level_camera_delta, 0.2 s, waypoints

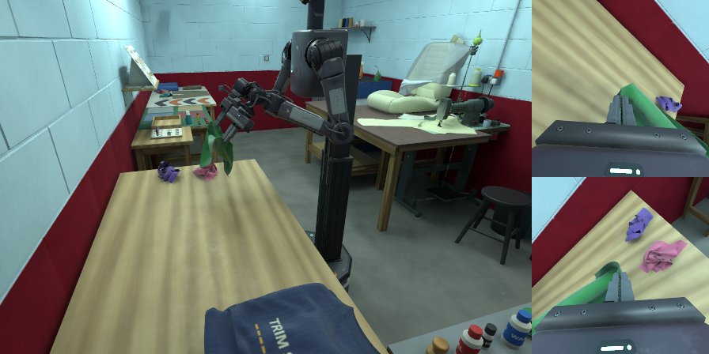R -232 361 1383, -60 77 -20, 18 37 91, 2. L -159 361 1137, -61 77 -19, -65 -35 67, 2. Base. Camera 1463, 0 42 91, 100 0 0

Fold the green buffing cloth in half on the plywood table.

R499507501504496499498 L504508481498504498498 B500500500
